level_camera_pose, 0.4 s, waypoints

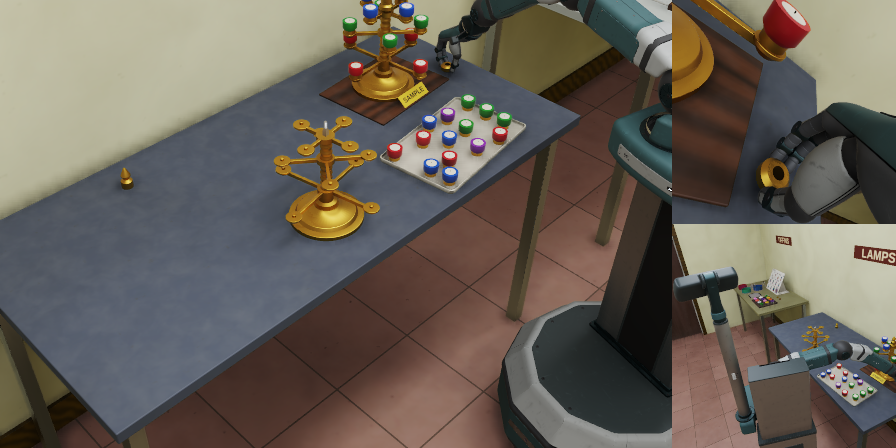R 307 1221 2056, 0 100 0, -47 0 88, 25, tips 16 27 124, 24 68 125, 6 67 125. Base. Camera 1240, 0 66 75, 100 0 0
R577805764500600500453500588025t500500500i500500500m500500500 B500500500

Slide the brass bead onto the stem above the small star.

R577797761499600500453500588011t502516496i499490498m500493498
